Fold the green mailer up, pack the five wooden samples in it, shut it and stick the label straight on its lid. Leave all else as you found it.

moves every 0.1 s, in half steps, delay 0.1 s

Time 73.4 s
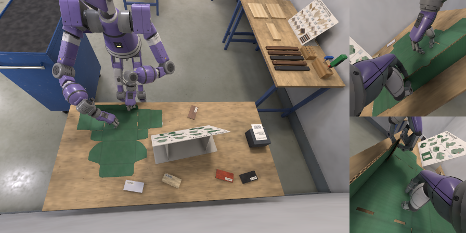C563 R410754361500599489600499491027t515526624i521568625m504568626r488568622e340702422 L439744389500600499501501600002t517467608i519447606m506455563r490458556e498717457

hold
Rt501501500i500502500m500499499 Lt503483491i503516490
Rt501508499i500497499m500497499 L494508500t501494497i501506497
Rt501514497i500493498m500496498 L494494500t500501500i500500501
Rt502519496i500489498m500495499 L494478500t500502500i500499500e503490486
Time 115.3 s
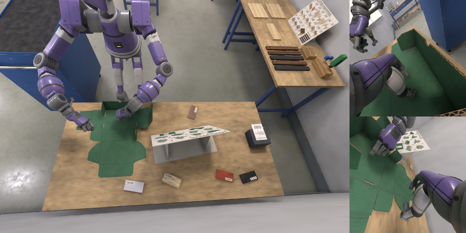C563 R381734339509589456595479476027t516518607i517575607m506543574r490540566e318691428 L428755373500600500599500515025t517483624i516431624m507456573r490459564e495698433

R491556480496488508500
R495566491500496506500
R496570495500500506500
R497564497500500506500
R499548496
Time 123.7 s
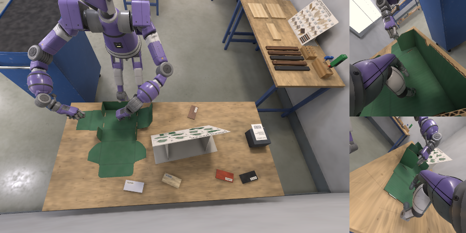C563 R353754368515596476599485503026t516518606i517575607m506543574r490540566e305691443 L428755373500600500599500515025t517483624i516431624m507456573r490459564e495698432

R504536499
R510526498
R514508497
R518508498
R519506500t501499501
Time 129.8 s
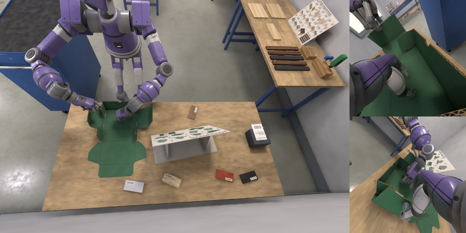C563 R388726371505599486600496504027t516518607i517575607m506543574r490540566e314683428 L428755373500600500599500515025t517483624i516431624m507456573r490459564e495698432

hold
hold
R496508495505500513500i500497500e510486486
R492512495507500525500i500495500
R491508493505500519500
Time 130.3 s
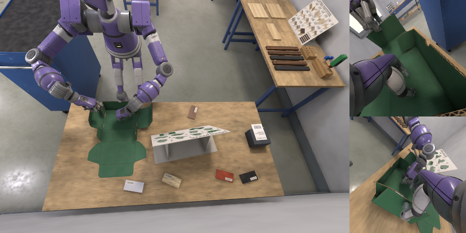C563 R389726371500599488600500504026t516518606i517575607m506543574r490540566e315682426 L428755373501600500599500515025t517483624i516431624m507456573r490459564e495698432

R492506495i500495500
R492502496i501495500
R492500496i501495500
R494500496i500495500
R494502496i500495500
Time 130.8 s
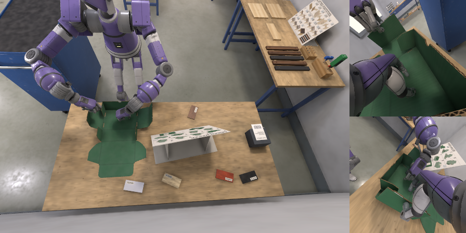C563 R386727371492599490600509504022t516518606i518566607m506543574r490540566e316680424 L428755373500600500599500515025t517483624i516431624m507456573r490459564e495698432

R494502496i500495500
R492502496i501495500
R492502496i501495500
R494502496i501495500
R494502496i500495500
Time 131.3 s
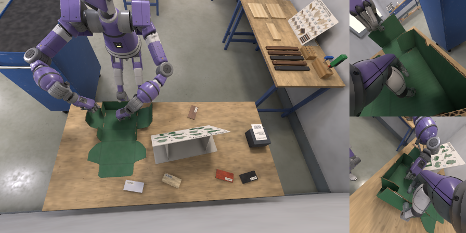C563 R384727371492599490600509504019t516518607i519559608m506543574r490540566e315680425 L428755373500600500599500515025t517483624i516431624m507456573r490459564e495698432

R494502496i500495500
R490506495i500495500
R485508495501500497500t500502500i500499499
R482510496501500496500t501506499i501497497m500500498r500500498
R480514497501500496500t501510498i502494495m500500497r500500497
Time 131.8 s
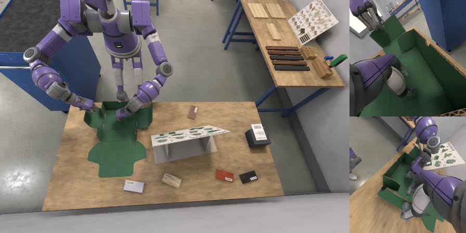C563 R382727370492599490600508504015t516518607i519552608m506543574r490540566e314680426 L428755373500600500599500515025t517483624i516431624m507456573r490459564e495698432

R476516494501500496500t501511497i502493495m500500497r500500497
R478518493501500496500m500500497r500500497
R481528494501500502500t501509498i500493498m500500497r500500497
R485534495500500511500t501509498i500493499m500500497r500500497
R490538497501500515500i501492497m500500497r500500497
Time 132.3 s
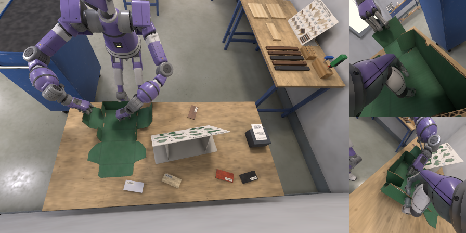C563 R376732370495599490600505504000t517530605i522546603m506543569r490540561e311682429 L428755373500600500599500515025t517483624i516431624m507456573r490459564e495698432

R495538498501500515500t501509495i502491494m500500497r500501497
R499538496499500515500i502489492m500500497
R503536497499500515500t500508494i502489492m500500497r500501498
R509530497498500518500
R512524498499500520500
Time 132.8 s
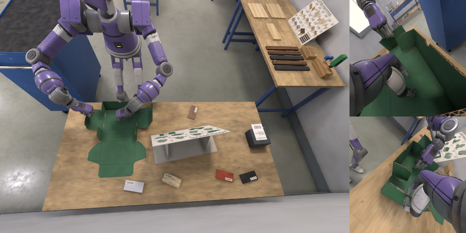C563 R374741370482598489598519504000t518533607i520547606m506543565r490541557e314684427 L428755373500600500599500515025t517483624i516431624m507456573r490459564e495698432

R509514497500500513500i502489492m500501499r500501499
hold
hold
hold
R499494496499500496500t500504498i501494496
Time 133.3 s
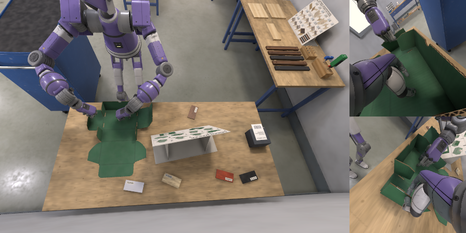C563 R376744370473596489596528504000t518534607i520547606m506544563r490542556e317684425 L428755373500600500599500515025t517483624i516431624m507456573r490459564e495698432

R499486496500500494500t500500499i500499500
R503480497502500493500t500499500i500501500
R511474496502500495500t500498499i500501500e497486497
R521472499t500498500i500502501
R527472499499500504500t500497500i500503501
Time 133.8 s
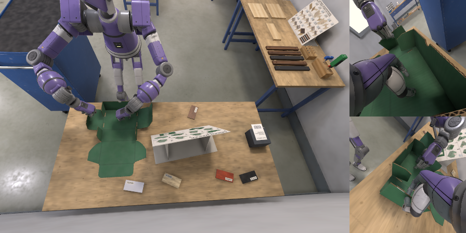C563 R377739370478597489597523504000t518532607i520548606m506544563r490542556e316682425 L428755373500600500599500515025t517483624i516431624m507456573r490459564e495698432

R532474499t500492500i499512501m500499504r500499504
R529476498500500500500t499486499i498519501m500500506r500498506
R516484496500500487500t496480500i497521500m500500507r500498507
R503492497499500475500t496482503i497516500m500500506r500499506
R495496498497500469500m500499505
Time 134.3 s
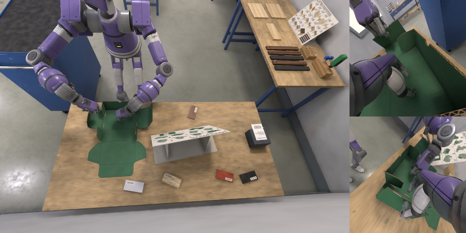C563 R384732370479597488598521504024t516517607i518568608m506544569r490540562e318681423 L428755373500600500599500515025t517483624i516431624m507456573r490459564e495698432

R494496496497500469500t498494503i499503500m500500503
R496496495497500469500t499499502r500500501
R496496495497500469500t499502502m500500501
R497496497497500469500t500504501
R492496496498500471500t501504500
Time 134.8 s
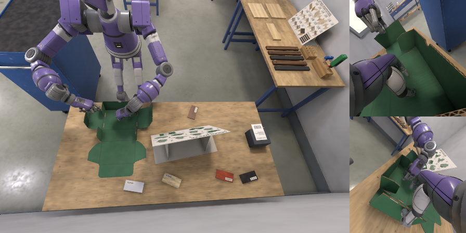C563 R384730370508599485600493504040t513505612i516576608m506544574r490540566e311684431 L428755373500600500599500515025t517483624i516431624m507456573r490459564e495698432

R476488494498500477500t502504500
R461474493496500482500t502504500
R466454493496502484500e475482520
R482446496500500487500e482478509
R494462496t500502497
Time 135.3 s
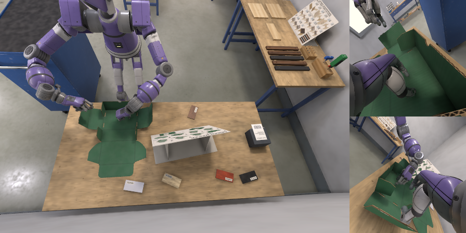C563 R378723370528594482596472504034t515511612i516576608m506543574r490540566e306684437 L428755373500600500599500515025t517483624i516431624m507456573r490459564e495698432

R501488496501500497500t501504496
R501500496t501504496
Rt501504497
Rt500503498
Rt501500503i500503505m500500504r500500501
Rt502492512i500513514m499501520r500498513
